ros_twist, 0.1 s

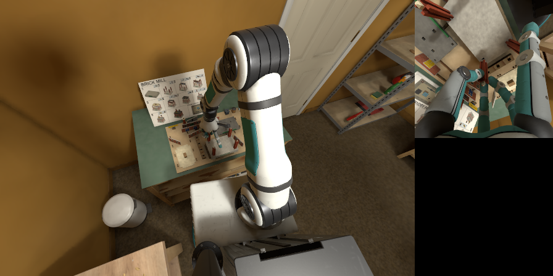R 491 90 143, 0 0 -100, -18 98 0, 12, tips 0 -13 146, 98 -32 141, 8 12 146, -8 12 146, -95 -30 143. Base. Camera 9 177 920, 50 -8 -86, -16 -99 0

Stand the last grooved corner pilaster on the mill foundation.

twist: {linear: {x: 0.000, y: 0.000, z: -0.010}, angular: {x: 0.00, y: 0.01, z: 0.09}}
gripper: {position: 0.000}
thumb: {thumb_x: 0.000, thumb_y: 0.000, thumb_z: 0.000}
index: {index_x: 0.000, index_y: 0.000, index_z: 0.000}
middle: {middle_x: 0.000, middle_y: 0.000, middle_z: 0.000}
ring: {ring_x: 0.000, ring_y: 0.000, ring_z: 0.000}
little: {little_x: 0.000, little_y: 0.000, little_z: 0.000}
cmd_vel: {linear: {x: 0.000, y: 0.000}, angular: {z: 0.00}}
